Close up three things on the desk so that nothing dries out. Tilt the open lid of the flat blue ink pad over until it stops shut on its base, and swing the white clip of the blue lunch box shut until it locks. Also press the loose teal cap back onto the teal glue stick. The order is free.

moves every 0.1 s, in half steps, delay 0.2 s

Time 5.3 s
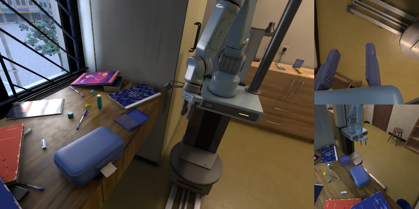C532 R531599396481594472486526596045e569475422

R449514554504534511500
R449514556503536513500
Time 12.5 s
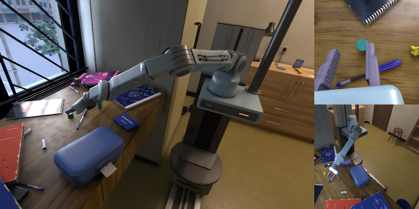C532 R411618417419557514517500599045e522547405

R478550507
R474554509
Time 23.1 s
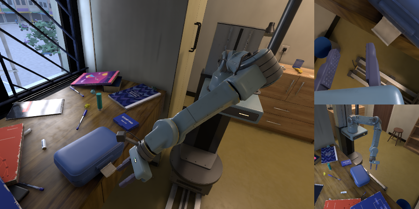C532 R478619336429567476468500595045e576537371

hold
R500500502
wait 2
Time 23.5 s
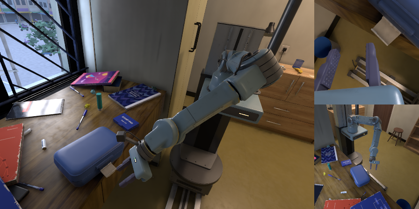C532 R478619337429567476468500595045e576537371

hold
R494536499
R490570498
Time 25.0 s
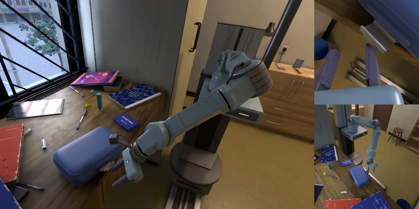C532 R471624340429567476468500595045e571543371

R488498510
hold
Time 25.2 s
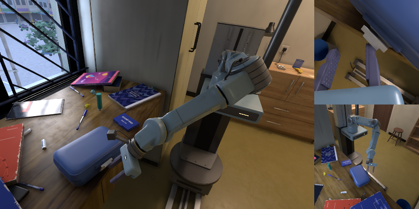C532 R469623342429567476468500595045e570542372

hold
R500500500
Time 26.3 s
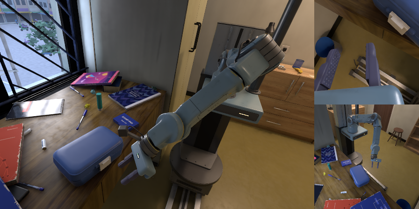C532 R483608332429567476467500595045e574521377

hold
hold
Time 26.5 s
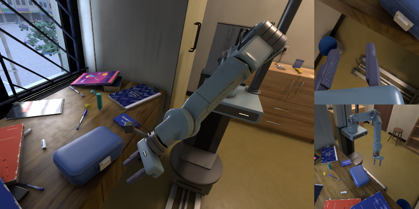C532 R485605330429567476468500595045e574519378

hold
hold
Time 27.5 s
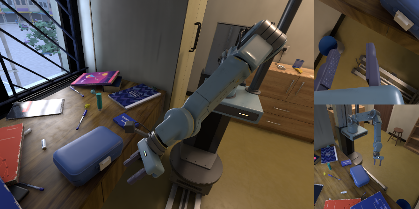C532 R485605330430567476468500595045e573519378

hold
hold
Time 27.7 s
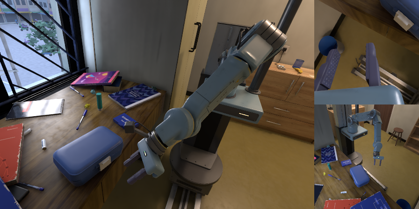C532 R485605330430567476468500595045e573519378

hold
hold
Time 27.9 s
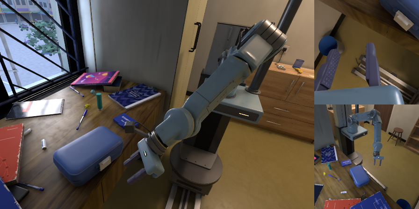C532 R485605330430567476468500595045e573519378

done
